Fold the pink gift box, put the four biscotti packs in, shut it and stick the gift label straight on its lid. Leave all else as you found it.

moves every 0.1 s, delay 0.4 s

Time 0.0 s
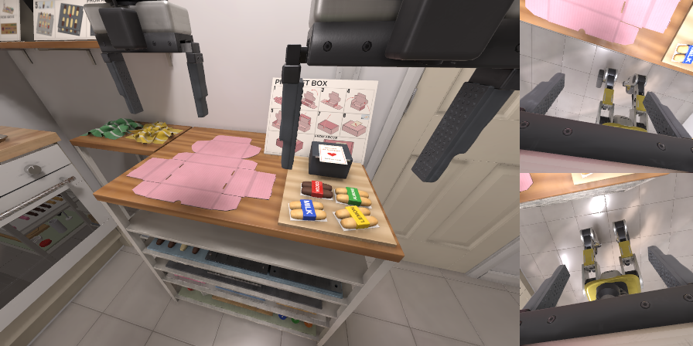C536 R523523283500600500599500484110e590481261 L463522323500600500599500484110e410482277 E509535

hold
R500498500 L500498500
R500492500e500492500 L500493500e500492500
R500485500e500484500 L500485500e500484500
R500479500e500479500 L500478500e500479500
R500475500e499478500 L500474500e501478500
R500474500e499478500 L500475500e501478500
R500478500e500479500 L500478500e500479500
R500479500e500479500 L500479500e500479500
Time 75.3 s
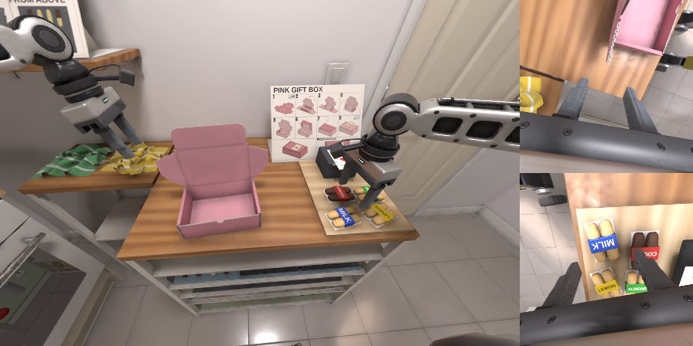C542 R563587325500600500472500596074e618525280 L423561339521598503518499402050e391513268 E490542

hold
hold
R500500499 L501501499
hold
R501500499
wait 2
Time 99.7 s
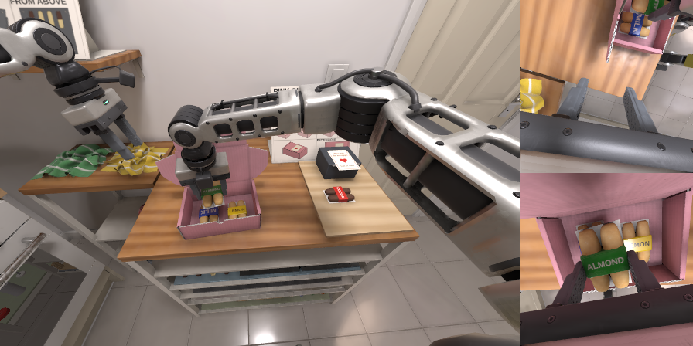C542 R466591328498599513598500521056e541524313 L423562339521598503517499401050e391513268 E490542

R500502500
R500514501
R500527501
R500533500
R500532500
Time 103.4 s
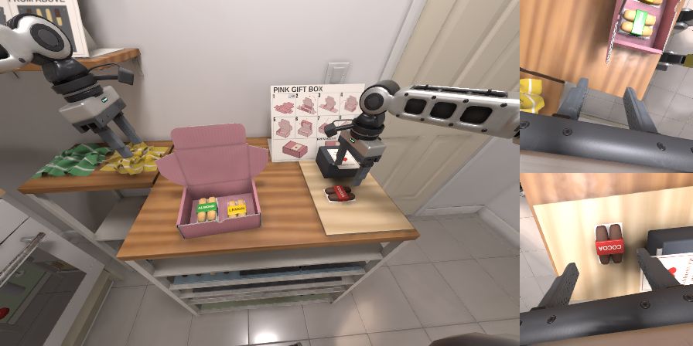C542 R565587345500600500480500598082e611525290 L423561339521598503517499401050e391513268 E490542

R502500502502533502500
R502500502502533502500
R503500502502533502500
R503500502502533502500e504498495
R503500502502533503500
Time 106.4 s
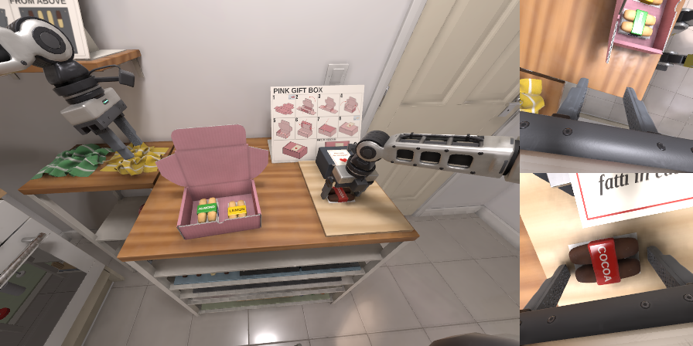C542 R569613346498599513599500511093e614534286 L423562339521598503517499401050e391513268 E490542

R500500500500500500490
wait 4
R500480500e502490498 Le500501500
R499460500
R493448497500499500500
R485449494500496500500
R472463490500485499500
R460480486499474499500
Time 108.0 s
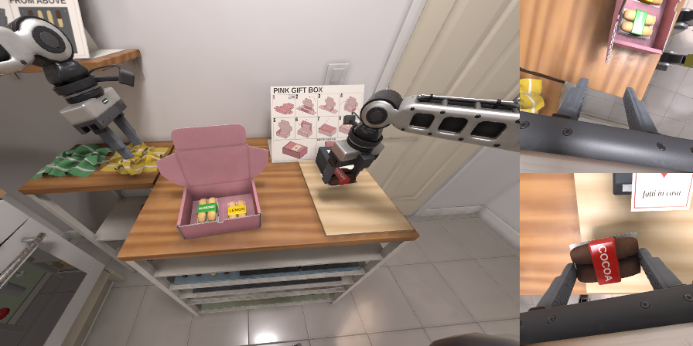C542 R557588341496599513595500532085e614527287 L423562339521598503517499401050e391513268 E490542

R441504490500469500500e460499528
R442504492500469500500e456500526
R442504493500469500500
R442504493500469501500
R443504493500470501500
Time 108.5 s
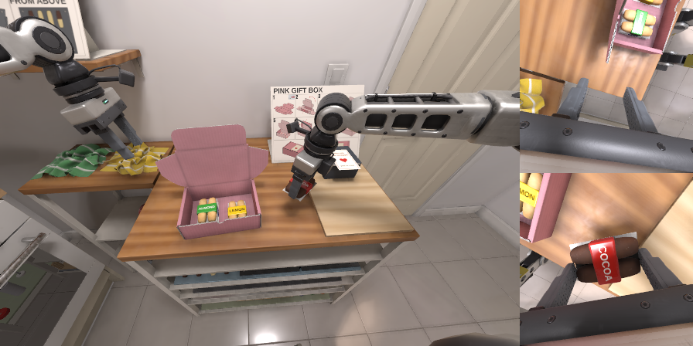C542 R527588333490599508560500580085e599525301 L423562339521598503517499401050e391513268 E490542

R449503493500473501500
R458503494500477500500e458503507
R475501497500486500500
hold
hold
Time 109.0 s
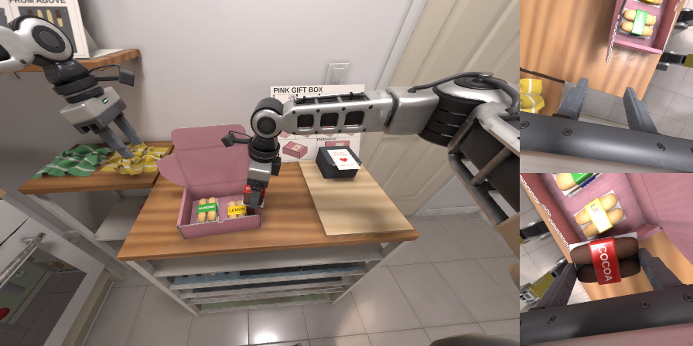C542 R495590329487599500506500600085e572526313 L423561339521598503517499401050e391513268 E490542

hold
hold
R500500500
R500507504
R499519510
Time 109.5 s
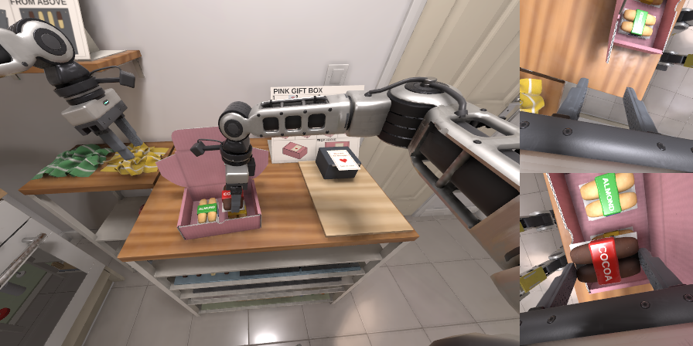C542 R483592327487599497483501599085e561528315 L423562339521598503517499401050e391513268 E490542

R498529511
R499534507
R500532503
R500525501e499510499
R500516500501500500511
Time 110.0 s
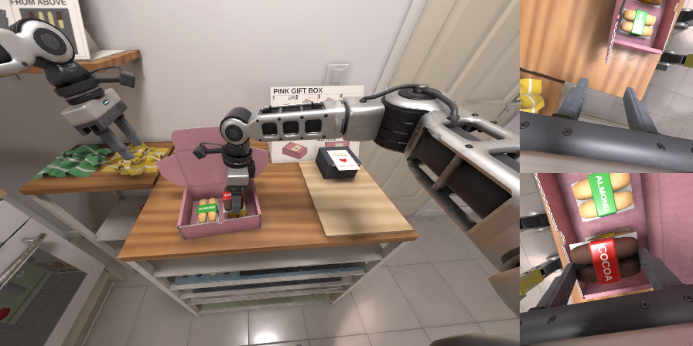C542 R483597330487599497484501599085e560530315 L423562339521598503517499401050e391513268 E490542

hold
hold
hold
R500500500
hold
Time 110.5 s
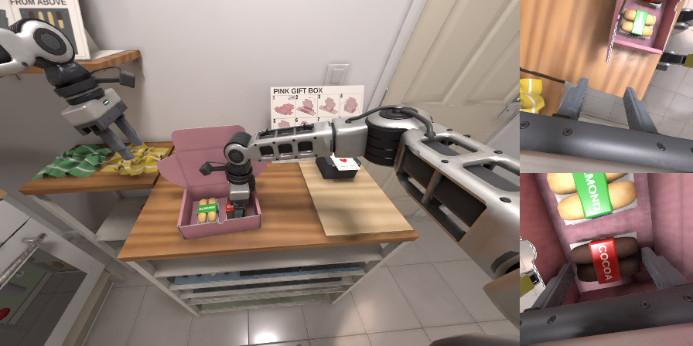C542 R483610331487599498484500599096e558538315 L423562339521598503517499401050e391513268 E490542

hold
R501479499
R503456497
R509444492
R516444487499500500460e522469497 L501500500
R528447493499500501460e531472494 L506500501
R538452502499500502460e539477490 L512500502
R544456510499500502500 L516500503
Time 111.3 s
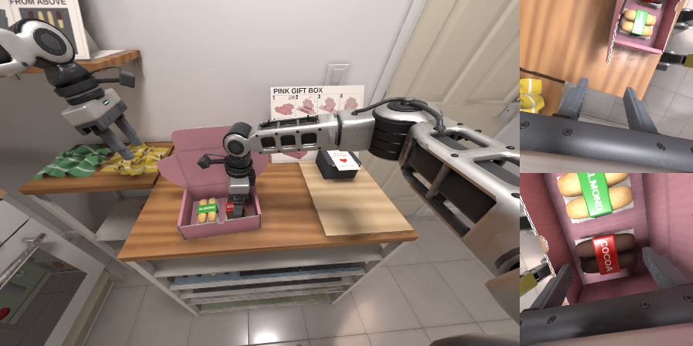C542 R483601330487599498484500599096e560533315 L423562339521598503517499401050e391513268 E490542

R542459517499500502500 L517500503
R528467533499500502481 L515500503
R512478548499500502500 L513500502
R500488551499500502500 L508501502
R495494543500500502500e476497507
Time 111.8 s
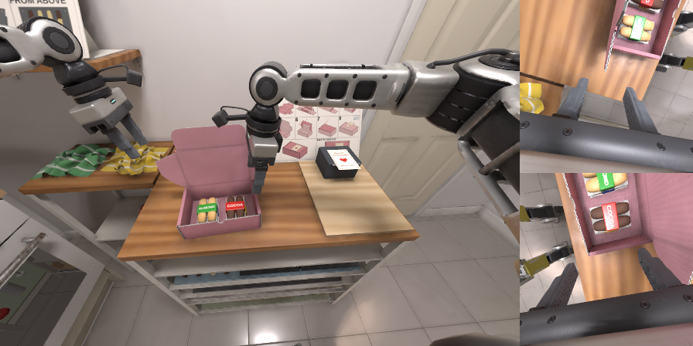C542 R500573329485599498484500599069e577519311 L427562340521598503517499401050e393513270 E490542

R495498525e484498504
R498500509
hold
hold
R497511501 L502510501
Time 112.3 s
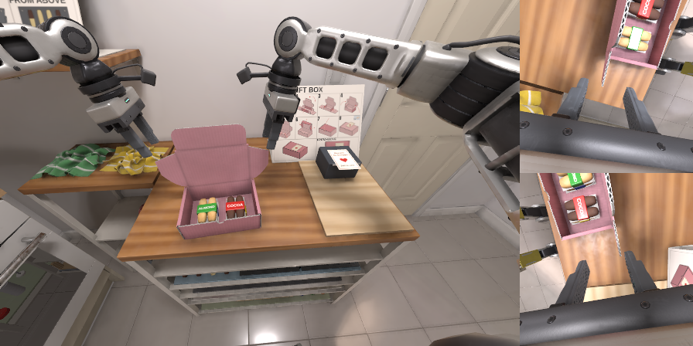C542 R506562351480598496484501599050e575517311 L433562341521598503517499401050e395513272 E490542

R495521501 L504521501
R494527500499499500500 L505527502499500500500e501508503
R494527500 L505527502
R495525500 L506524501
R496521500 L505520501
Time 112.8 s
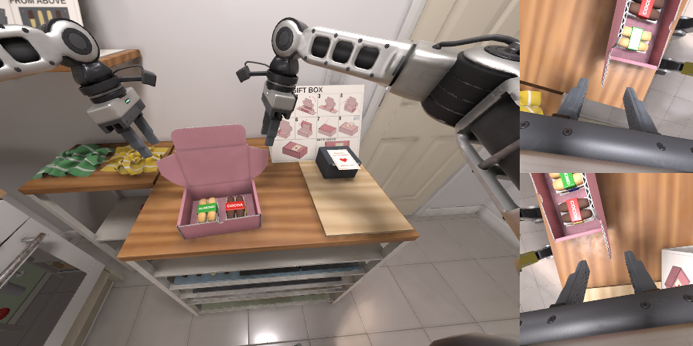C542 R505563353480598497484500599050e573518312 L433563341521598503517500401050e395513273 E490542

R498512500 L502512501
R499504500
hold
R500499500500500500460 L500499500500500500460
R500500500499500500460 L500499500500500500460
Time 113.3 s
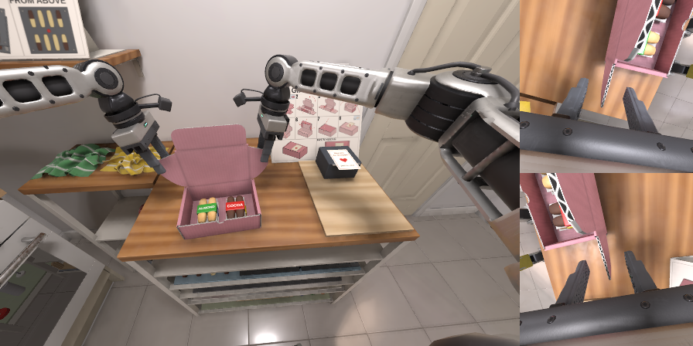C542 R502577353480598496483501599050e572525313 L436577341521598502517499401050e395518274 E490542

R500500500500500500468 L500500500500500500460
L500500500500500500483
hold
hold
hold
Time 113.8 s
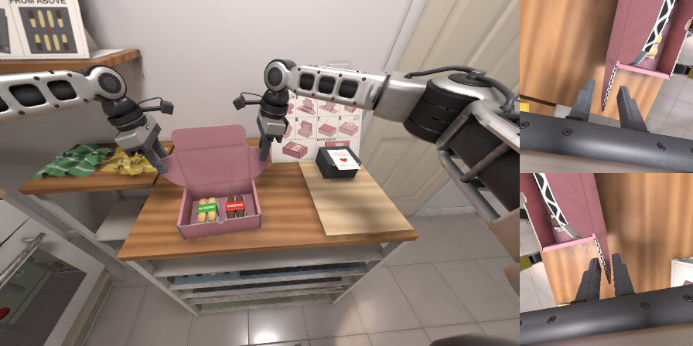C542 R502578353480598495483501599010e571525313 L436578342521598502517499401017e395519275 E490542

hold
R500500498500509499500e504495498 L501500497500491500500
R500500495500519499500 L502500494500481500500
R500500491500527499500 L503500492500473500500
R499500489499532499500 L505500491499468500500e494490491
R497500489499536499500 L507500491499464500500e496486491
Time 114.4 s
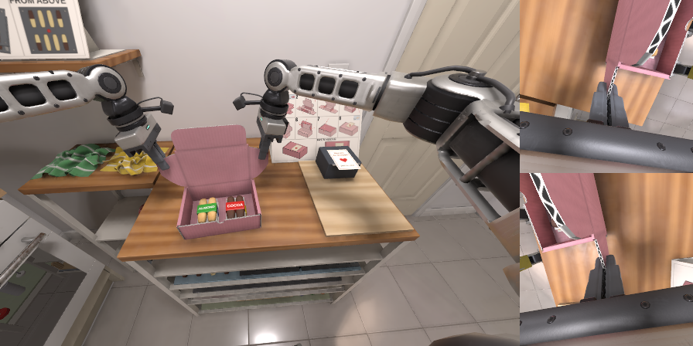C542 R502578353480598496485501599002e572525313 L436578342521598503518499402002e395519275 E490542

R496500489500538499500 L508500491500462500500
R494501488502540500500e500487498 L510501490502461500500
R493501487504540501500 L511501490504460500500
R492502487504539502500 L512502491504461499500
R491502489504537502500 L512502493505463499500
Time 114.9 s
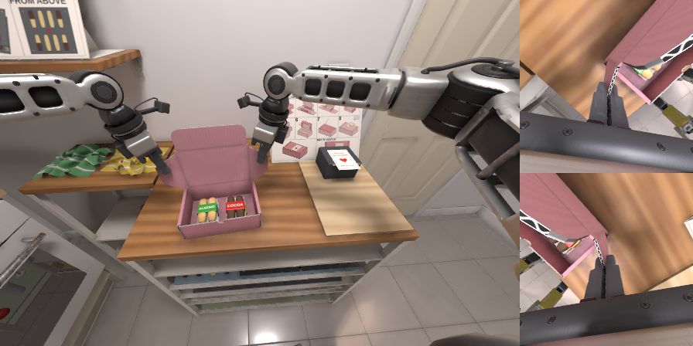C542 R501578348481598507540501592002e576522312 L439578337515598513569499427002e392515270 E490542

R491503492505534503500 L511503494506466498500
R492504493507531505500 L511504495509469498500e509490505
R494505494511525506500 L509505496512475498500
R496507495514518506500 L506507498515482499500
R498510497518510505500e494499501 L502510498519490500500
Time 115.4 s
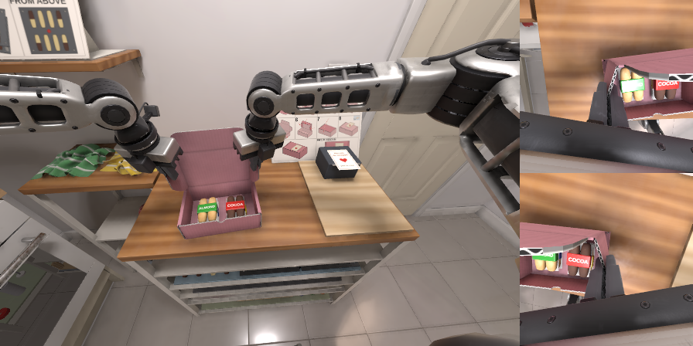C542 R497578342490596526590498543002e574517311 L445578332501596528599502490002e393509268 E490542

R500513499522504504500 L500513499522496502500
R501515500524500503500 L499515499523500504500
R502517501524499503500 L499517500524501505500
R502518501525499503500 L499518500524501505500e498539510
R501518501524499502500 L499519501524501504500e495550507
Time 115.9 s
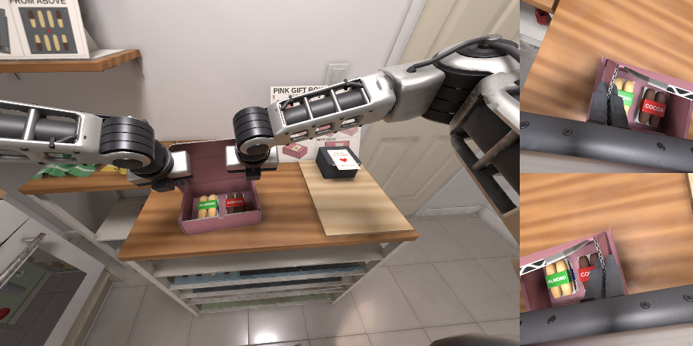C542 R495582339492584553599503511002e569516312 L448582331489584553597498523002e395507271 E490542

R500516501521500502500 L498517501521501503500e496549503
R500513501516501503500 L499513501516500502500
R500508501509501502500 L499508500509500501500e499525498
Le498511497
L499501500
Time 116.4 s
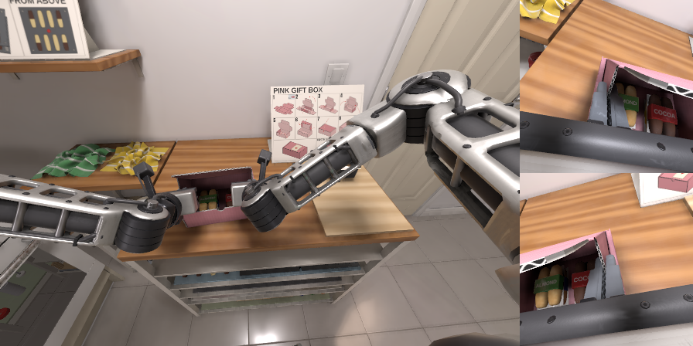C542 R495591339486552584599503515002e563526314 L448591331485551585598497519002e395525275 E490542

hold
R500500501500500500524
hold
hold
hold
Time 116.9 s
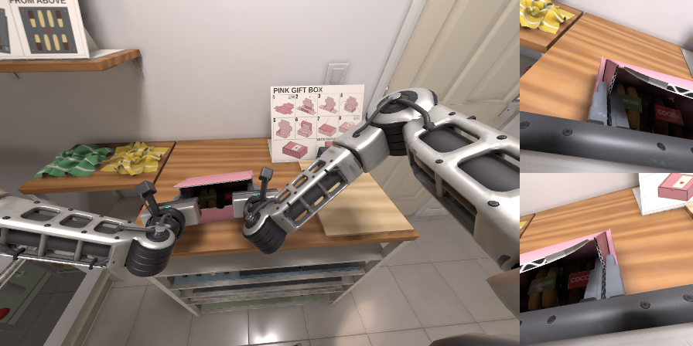C542 R495594339485541590599503515002e558532315 L448594331484540590598497519002e395535275 E490542

R501499497
R505491482e499494500 Le499500499
R512482470499498498500e505486500
R524477480494488491500e534465494
R533477500488479483474e566445482
R526475516485473479500e575445469
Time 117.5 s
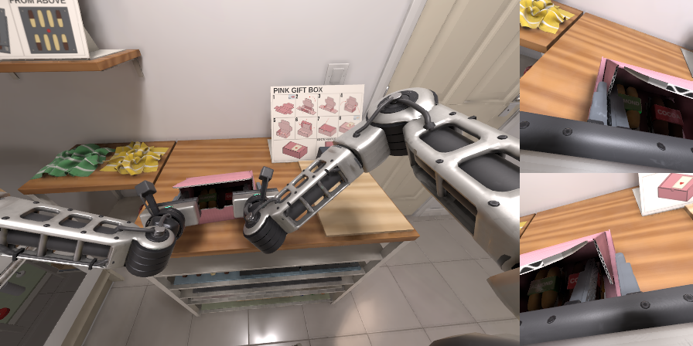C542 R495593339485541590599503515026e559532315 L448594331484540590598497519002e394535275 E490542

R510474525485472479500
R496475527488475483500
R489479525490479486500
R487483523490482486500
R480489518490482486500e471477499
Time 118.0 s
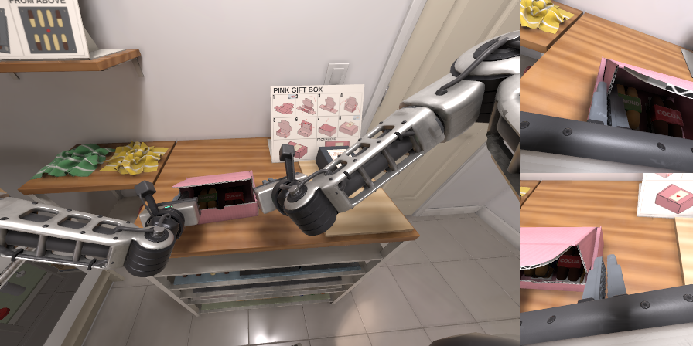C542 R507582334473558577590487542000e581512308 L447594331484540590598497519002e394535275 E490542

R470497511490479485500e470499511
R463505505488477483500e466518521
R455513499486475481500
R449517493486473480500
R449518490486473481500
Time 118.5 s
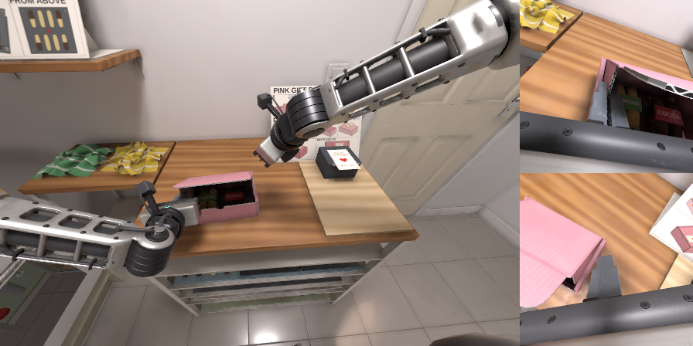C542 R501572347468580551561477576000e579492300 L448594331484540590598497519002e394535275 E490542

R454517490487475482500
R462516487489478484500
R471514484491481487500 L500501500500500500524
R483509489495488492500
hold
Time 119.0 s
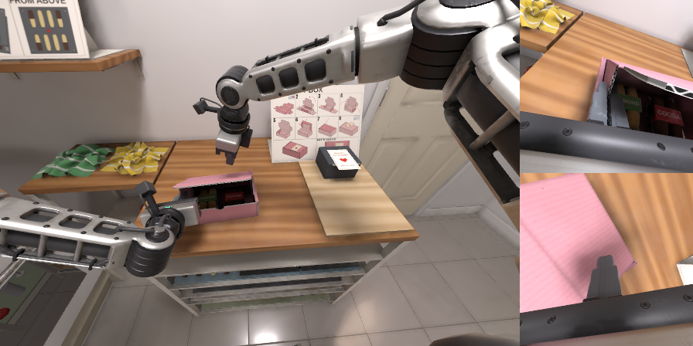C542 R477578346483597516512486598000e550505310 L448594331484540590598497519002e394535275 E490542

hold
L500498499
L501492485e492508491
L501485471499501500500
L495486474494510504500e476492472
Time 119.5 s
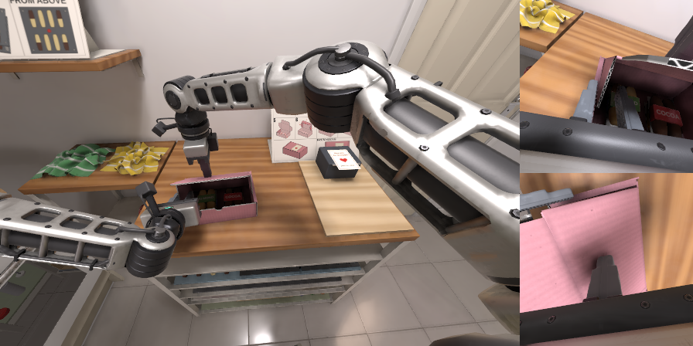C542 R464584340501600499483501598000e527517308 L448594331484540590598497519026e395536275 E490542

R501501501e499496499 L487491487488520509500e462482449
R501504499e500495499 L480495496484526512500e460479435
R502508495e504499501 L477496500483529512500e468479437
R502511493 L480498504484528511500e482480452
R502513493 L485499507486526510540e494477476
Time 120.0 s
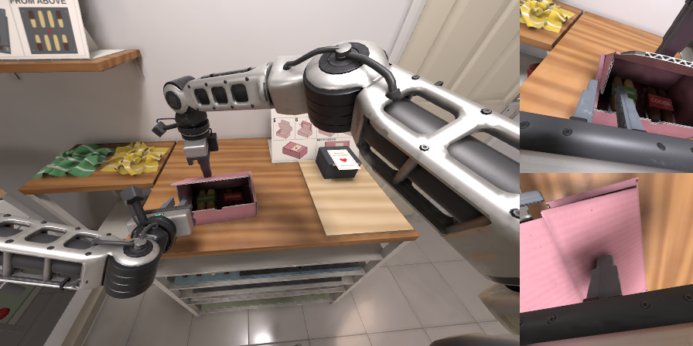C542 R464584340501600500483500599000e527517308 L447589322488544589599500513026e388535268 E490542

R502514494 L491500510486525510540
R502515495 L495502513486523510540
R502515495 L497504515487522510539e513474523
R501514496 L498505517487523510500e513489527
R501512497 L501506519486523510500e514502532
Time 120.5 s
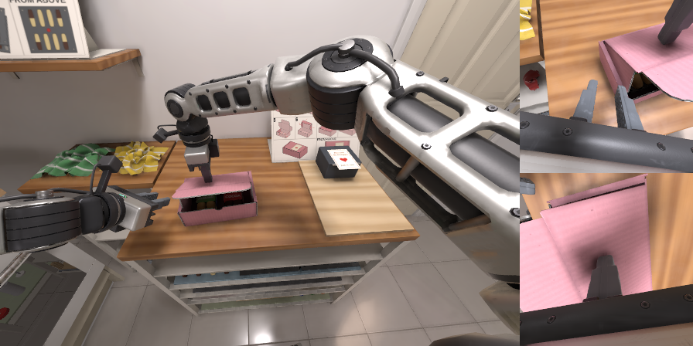C542 R465588337501600500483500599000e528516308 L437588322517568571591517462028e375524242 E490542

R501510498 L505509518485525510500e518506537
R501508499 L510511515484528511500e525507543
R501505500 L515512509484529511500e531506545
L520514503484527511500e535506543
R500501500 L516511500489520509500e528503530
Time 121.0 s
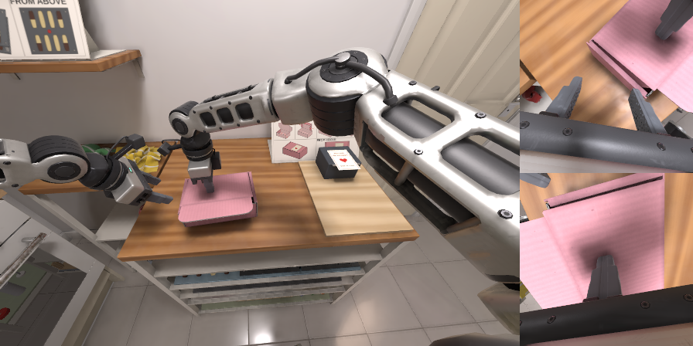C542 R465595335501600500483500599000e529519309 L435590332526587542563517424075e381515254 E490542

L507504499495509504500
L500501499
hold
hold
hold
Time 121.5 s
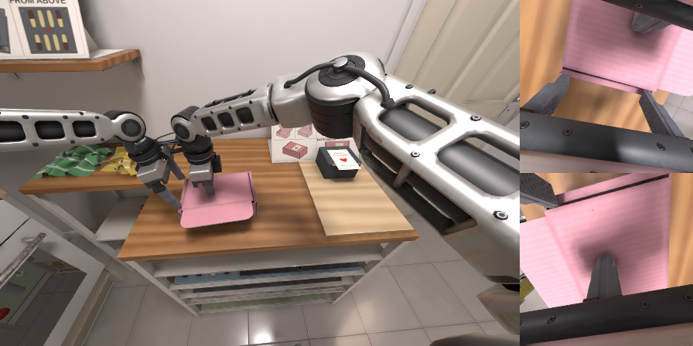C542 R465597335501600500483500599000e529520309 L443596336520598504519500402098e396517275 E490542

L498507499
L497514497
L498515496
R500500499498500500500 L498512497
R499500492490500498500 L498513496
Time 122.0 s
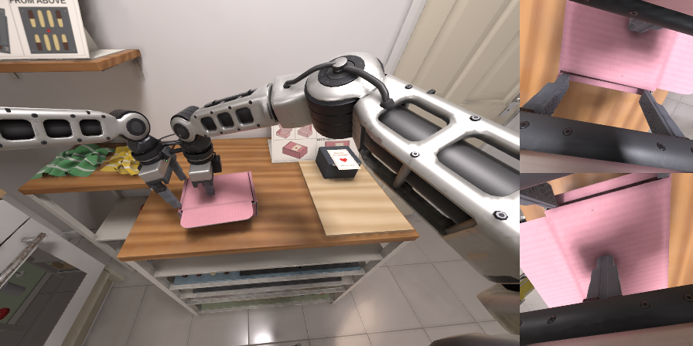C542 R465597335501600500483500599000e529520309 L443596336519598503517499402098e397517276 E490542

R498499486483500497520
R498498484484500498500
R500497485490500498540
R502497486495500499525
R502498487499500500527
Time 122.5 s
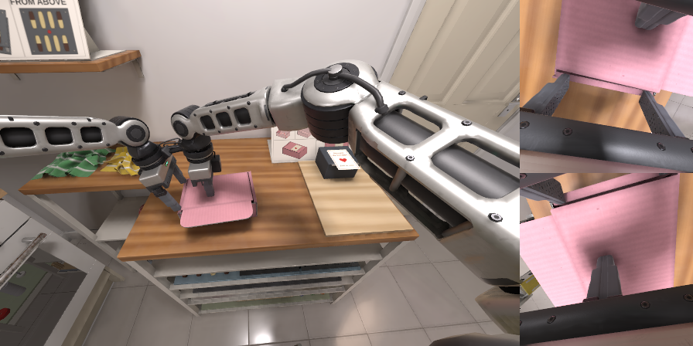C542 R465597333502600491484510598000e527522309 L442599335520598504518500402098e396520276 E490542

R502499487502500500500e509488502
R502501490506500501521e509485502
R501504493511500502500e509482501
R500507499516500502500
R500511500521500503500
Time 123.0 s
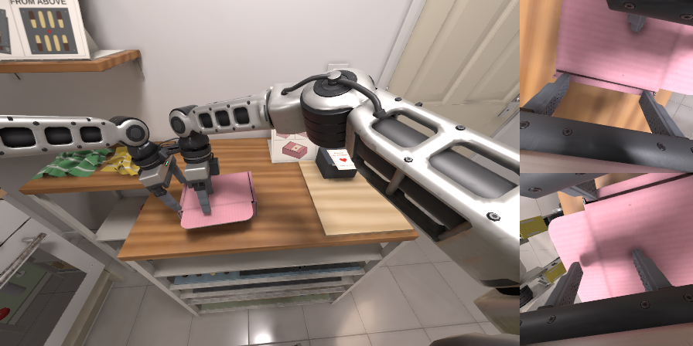C542 R466595325504598479484521596071e527524310 L442599335520598504518500402098e396520276 E490542

R500512501524500504500
R500511503524500504500
R500509505524500504497e490487492
R499508506522499504500e493499497
R499505508520499503495e494508500
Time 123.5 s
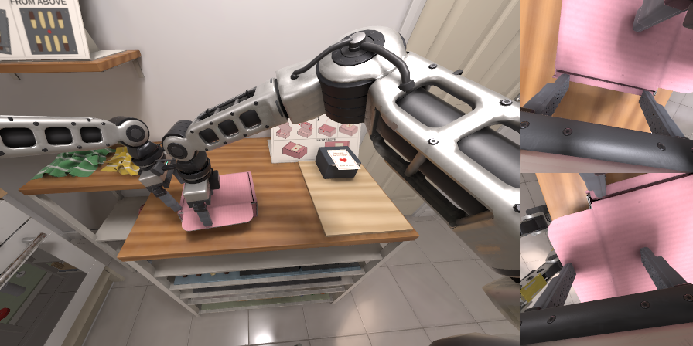C542 R466599322500600508484492598092e531514309 L442599335521598504518500402098e396520276 E490542

R499504507515500502500e496509501
R499503506508501501496e498509502
R500503502495501498500e506508505
R501501497483500496515
R501499493480500496500
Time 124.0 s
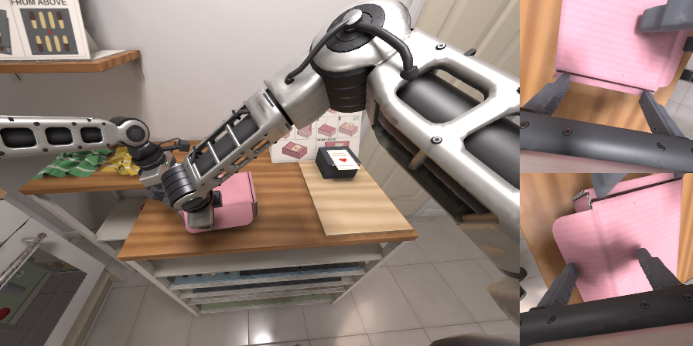C542 R466601323492588546485453587084e528509307 L442599336520598504518500402098e396520276 E490542

R501497493483500497518
R501498494
R500499496
R500501497
hold
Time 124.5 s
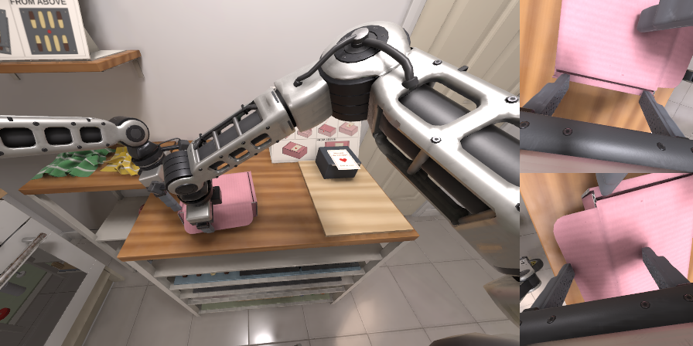C542 R466601321495596529484471594106e531513309 L442599335520598504518500402098e396520276 E490542

hold
hold
R499501503
R499500505498500499500
R499492506492500498500
R499483506485501497500
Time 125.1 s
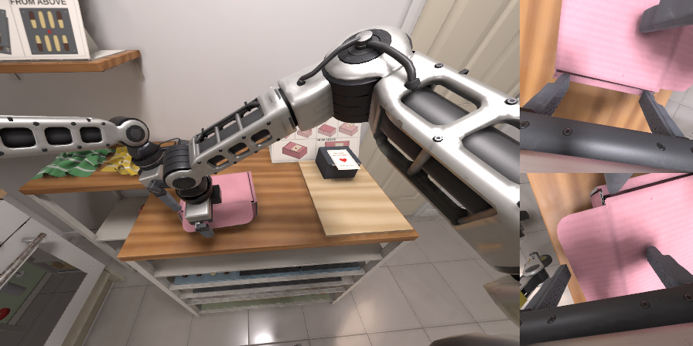C542 R467600319496597525484475595107e533514310 L442599335520598504518500402098e396520276 E490542

R499478506483501497500
R498480507486500498500
R497487513495499500500e498498499
R496496520505500501500
R496504523512500502500
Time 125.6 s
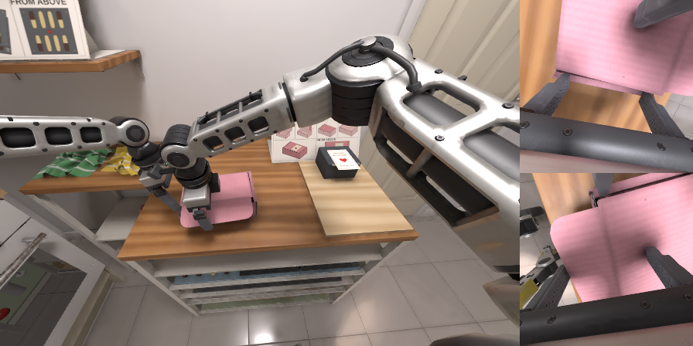C542 R466595321499599510484490598106e534516311 L442599335520598504518500402098e396520276 E490542

R496509521515500503496
R497509520515501503500
R497506517514501502488
R498504514516500502500
R498504511517500503490
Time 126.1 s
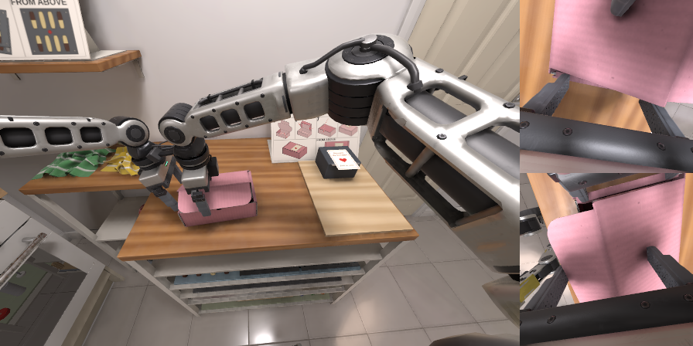C542 R465591328498599511483488598107e533516311 L442599336520598504518500402098e396520276 E490542

R498501513514500503486
R497501513508500501490e494495496
R498501509504500500487
hold
hold
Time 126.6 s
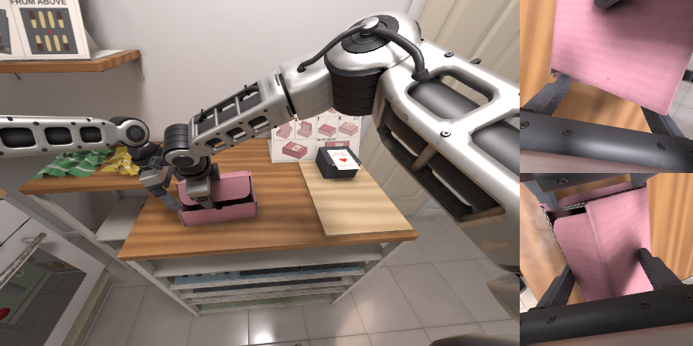C542 R464593335493592539484460590082e532511309 L442599335520598504518500402098e396520276 E490542

R500503499499500500500
R501502493495500499500
R502501486491500498514
R503498482486500498500
R503492483483500497510
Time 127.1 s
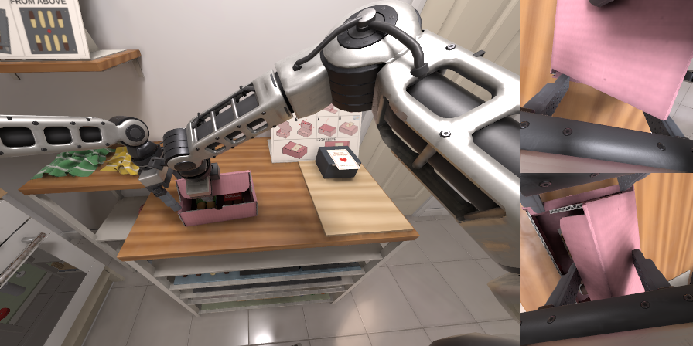C542 R463592337493589545485455588069e531510308 L442599335520598504518500402098e396519276 E490542

R503490481478500496500
R502488485478500496504
R501493485485500498500
R501497490494500499508
R501499495
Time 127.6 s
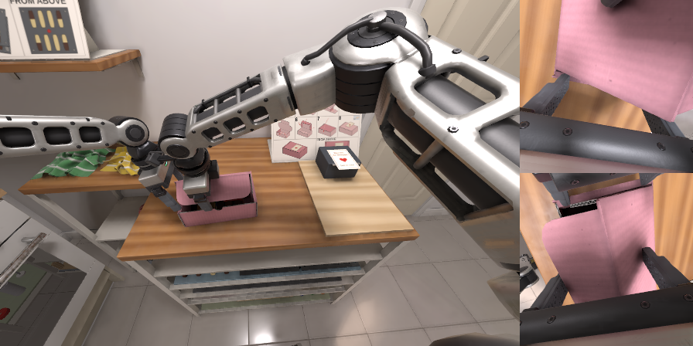C542 R465590330497597525484474595097e533511309 L442599335520598504517500402098e396519276 E490542

R500500499500500500500
hold
hold
hold
hold
